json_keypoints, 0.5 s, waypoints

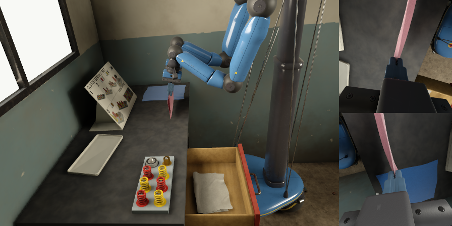R 501 -96 963, 21 0 -98, 98 0 21, 2. L 500 80 962, 21 0 -98, -98 0 -21, 2. Base. Camera 340 1376 1545, 12 -87 -48, -99 -8 -9
{"right": {"points": [475.7, -95.6, 1080.4, 490.1, -95.6, 960.7, 511.9, -95.6, 965.4]}, "left": {"points": [474.4, 80.2, 1079.5, 488.6, 80.0, 959.8, 510.4, 80.1, 964.5]}, "base": [0.0, 0.0, 0.000]}

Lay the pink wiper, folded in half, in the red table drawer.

{"right": {"points": [403.6, -95.7, 1080.3, 422.4, -95.6, 961.4, 441.8, -95.6, 966.1]}, "left": {"points": [401.0, 80.2, 1079.6, 420.8, 79.9, 960.8, 440.1, 79.9, 965.7]}}
